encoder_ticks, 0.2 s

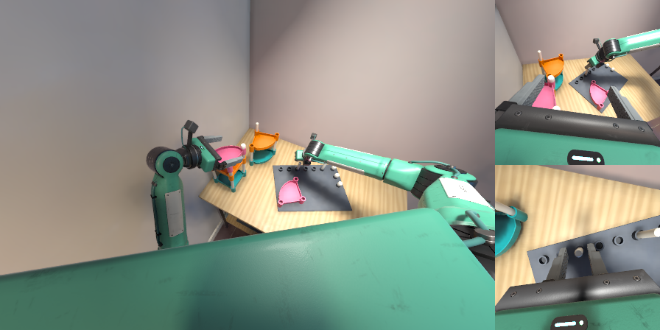R joints 43 53 -74 90 -143 55 64, 612 -388 909, 41 -11 -90, -23 -97 1, 34. L joints 8 -5 -14 131 38 -87 151, 492 -1 1215, 46 -77 -44, -86 -51 0, 110. Torso joints 871. Base. Camera 125 -13 1651, 55 -8 -83, -15 -99 0
2532,2655,1208,3072,417,2668,2776,34,2136,1995,1890,3537,2480,1064,3764,110,871,0,0,2048

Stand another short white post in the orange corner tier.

2512,2637,1209,3038,397,2638,2787,34,2136,1995,1890,3537,2480,1064,3764,110,871,0,0,2048
